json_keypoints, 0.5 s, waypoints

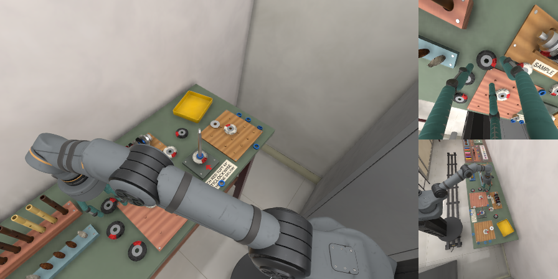R 652 240 36, -5 -5 -100, 93 -37 -2, 74. Base. Camera 252 240 726, 37 -47 -80, -77 -64 2
{"arm": {"points": [657.9, 246.6, 155.8, 608.8, 257.7, 37.1, 696.1, 222.4, 35.1]}, "base": [0.0, 0.0, 0.000]}

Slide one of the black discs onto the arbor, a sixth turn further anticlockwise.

{"arm": {"points": [657.2, 245.7, 135.4, 608.3, 257.1, 16.7, 695.3, 221.1, 14.8]}, "base": [0.0, 0.2, 0.000]}
